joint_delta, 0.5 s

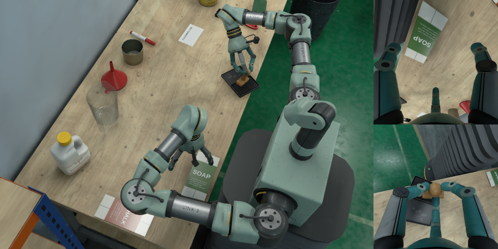R joints 80 79 -90 83 -122 151 75, 283 -479 108, -57 44 -70, 62 78 -2, 26, tips 0 -22 147, 18 10 146, -18 10 147. L joints 86 13 -77 121 -132 128 124, 350 2 148, 0 0 -100, 48 88 0, 142, tips 0 82 147, 71 -41 147, -71 -41 146. Torso joints 417. Camera 169 615 1401, 16 -49 -85, -93 -37 4

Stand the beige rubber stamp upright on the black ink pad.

R471486489451495554617485t500514495i490490495m512490494 Lt500499499i500500500m499499501
